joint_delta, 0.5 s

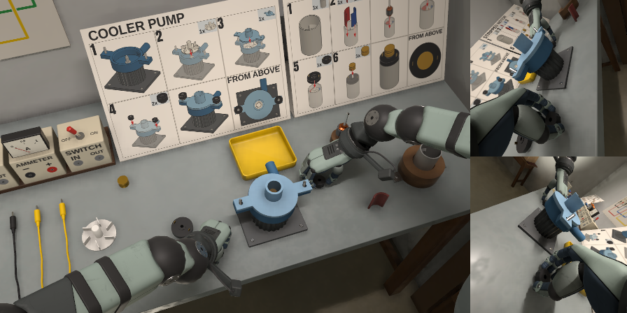R joints 117 20 38 82 7 -38 -88, 548 -70 22, 0 -1 -100, 10 100 -1, 25, tips 12 19 105, 18 55 105, 3 59 106, -10 53 102. L joints 131 54 41 133 35 17 -53, 431 174 17, 0 0 -100, -86 52 0, 25, tips 13 -21 104, 18 -57 106, 3 -59 106, -10 -53 102. Torso joints 631. Base. Camera 83 206 863, 55 -10 -83, -19 -98 0

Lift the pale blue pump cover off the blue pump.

R555508512508522460521526t500487500i499515500m500513500r500519500 L546502509509529464528510t500505500i500494500m501496500r500490500 B500500500
